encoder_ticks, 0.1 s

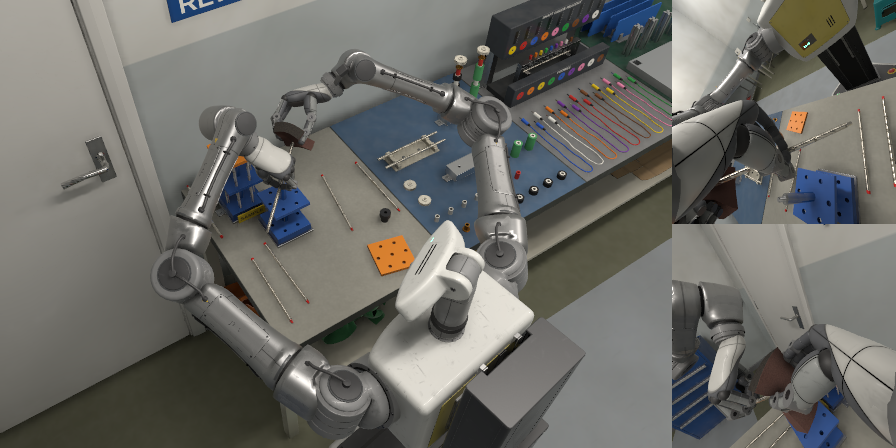R joints 85 64 -52 90 133 -57 33, 657 -100 339, -43 71 -56, 86 51 0, 37, tips 13 19 135, 25 73 136, 7 71 136, -11 71 132. L joints 93 36 -49 80 129 -95 -79, 600 -25 260, 14 -24 -96, 86 51 0, 0, tips 18 -42 121, 20 -59 122, 7 -49 67, -11 -47 60. Torso joints 569. Base. Camera -240 538 1362, 47 -42 -78, -65 -76 1
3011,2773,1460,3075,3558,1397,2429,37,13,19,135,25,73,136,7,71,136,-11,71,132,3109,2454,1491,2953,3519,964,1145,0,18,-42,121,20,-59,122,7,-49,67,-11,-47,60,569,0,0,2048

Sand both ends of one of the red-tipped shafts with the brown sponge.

3012,2765,1461,3066,3552,1396,2429,22,15,28,135,25,69,135,7,68,135,-11,69,132,3111,2454,1491,2958,3520,967,1150,0,19,-64,110,24,-38,107,7,-49,67,-11,-46,59,569,0,0,2048
